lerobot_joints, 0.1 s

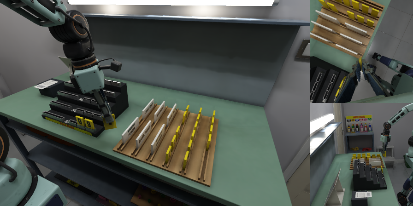R joints -21 -10 -27 137 -18 46 58, 328 -83 182, 10 -15 -98, -78 -62 2, 7. Torso joints 372. Base. Camera -7 -391 505, 78 32 -53, 39 -92 1
{"j1.pos": -21.0, "j2.pos": -10.2, "j3.pos": -26.9, "j4.pos": 137.4, "j5.pos": -17.8, "j6.pos": 46.4, "j7.pos": 57.5, "grip.pos": 5, "t1.pos": 372.4, "forward.pos": 0.0, "left.pos": 0.0, "turn_left.pos": 0.0}

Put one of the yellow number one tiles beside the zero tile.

{"j1.pos": -21.7, "j2.pos": -10.3, "j3.pos": -22.3, "j4.pos": 137.9, "j5.pos": -17.3, "j6.pos": 47.8, "j7.pos": 66.9, "grip.pos": 0, "t1.pos": 372.5, "forward.pos": -0.1, "left.pos": -0.1, "turn_left.pos": 0.0}
